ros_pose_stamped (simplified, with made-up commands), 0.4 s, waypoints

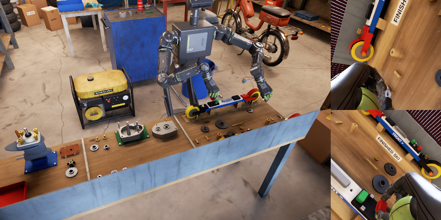R 472 -33 140, 0 1 -100, 97 24 0, 9, tips 18 29 124, 18 61 126, 7 45 63, -10 43 56, -22 42 51. L 579 337 107, 8 41 -91, -98 20 0, 6, tips 18 -31 107, 18 -61 108, 6 -44 67, -10 -42 60, -21 -40 54. Base. Camera 1565 -801 1089, -72 28 -64, 35 94 1
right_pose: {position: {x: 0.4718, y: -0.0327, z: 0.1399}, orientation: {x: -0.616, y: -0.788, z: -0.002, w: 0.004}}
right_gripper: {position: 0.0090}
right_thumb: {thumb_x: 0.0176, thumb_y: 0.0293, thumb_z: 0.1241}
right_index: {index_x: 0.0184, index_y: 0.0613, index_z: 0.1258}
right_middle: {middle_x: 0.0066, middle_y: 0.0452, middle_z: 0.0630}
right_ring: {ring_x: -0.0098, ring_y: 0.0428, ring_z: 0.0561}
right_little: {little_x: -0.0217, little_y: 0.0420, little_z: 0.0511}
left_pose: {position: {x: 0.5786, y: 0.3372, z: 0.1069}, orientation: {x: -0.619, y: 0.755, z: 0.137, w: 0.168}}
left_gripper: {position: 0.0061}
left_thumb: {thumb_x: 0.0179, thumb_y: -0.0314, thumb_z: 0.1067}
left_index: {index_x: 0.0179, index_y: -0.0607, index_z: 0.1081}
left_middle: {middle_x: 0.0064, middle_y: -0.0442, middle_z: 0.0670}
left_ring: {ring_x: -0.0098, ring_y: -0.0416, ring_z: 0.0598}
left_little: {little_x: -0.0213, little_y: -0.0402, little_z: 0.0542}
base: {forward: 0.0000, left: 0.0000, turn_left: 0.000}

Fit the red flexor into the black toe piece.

right_pose: {position: {x: 0.4706, y: -0.0359, z: 0.1236}, orientation: {x: -0.697, y: -0.717, z: 0.000, w: 0.000}}
right_gripper: {position: 0.0000}
right_thumb: {thumb_x: 0.0187, thumb_y: 0.0502, thumb_z: 0.1171}
right_index: {index_x: 0.0195, index_y: 0.0406, index_z: 0.1174}
right_middle: {middle_x: 0.0066, middle_y: 0.0445, middle_z: 0.0625}
right_ring: {ring_x: -0.0099, ring_y: 0.0431, ring_z: 0.0560}
right_little: {little_x: -0.0211, little_y: 0.0411, little_z: 0.0517}
left_pose: {position: {x: 0.5778, y: 0.3375, z: 0.1067}, orientation: {x: -0.623, y: 0.753, z: 0.133, w: 0.164}}
left_gripper: {position: 0.0030}
left_thumb: {thumb_x: 0.0178, thumb_y: -0.0325, thumb_z: 0.1056}
left_index: {index_x: 0.0190, index_y: -0.0567, index_z: 0.1062}
left_middle: {middle_x: 0.0064, middle_y: -0.0442, middle_z: 0.0672}
left_ring: {ring_x: -0.0098, ring_y: -0.0417, ring_z: 0.0597}
left_little: {little_x: -0.0209, little_y: -0.0401, little_z: 0.0535}
base: {forward: 0.0001, left: -0.0001, turn_left: 0.000}
